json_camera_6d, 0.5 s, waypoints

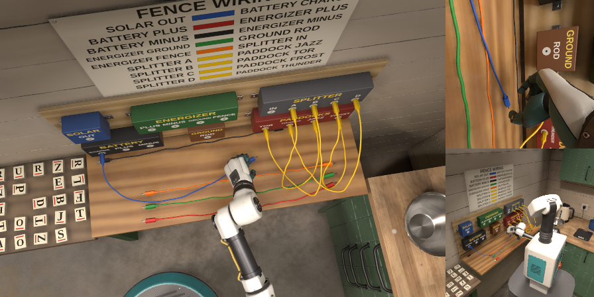R 74 56 1273, 46 -23 86, -69 -70 18, 25, tips 15 19 124, 15 75 126, 7 44 74, -10 40 66, -21 39 60. Base. Camera 1293, 0 -27 -96
{"arm": {"position": [0.074, 0.056, 1.273], "rotation": [-0.558, 0.675, 0.483, -0.690, -0.701, 0.182], "gripper": 0.025, "thumb": [0.015, 0.019, 0.124], "index": [0.015, 0.075, 0.126], "middle": [0.007, 0.044, 0.074], "ring": [-0.010, 0.040, 0.066], "little": [-0.021, 0.039, 0.060]}, "base": [0.000, 0.000, 0.000]}

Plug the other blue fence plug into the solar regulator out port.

{"arm": {"position": [0.085, 0.037, 1.294], "rotation": [-0.365, 0.614, 0.700, -0.752, -0.638, 0.167], "gripper": 0.007, "thumb": [0.015, 0.030, 0.123], "index": [0.016, 0.061, 0.124], "middle": [0.007, 0.044, 0.073], "ring": [-0.010, 0.040, 0.066], "little": [-0.021, 0.039, 0.059]}, "base": [0.000, 0.000, 0.000]}
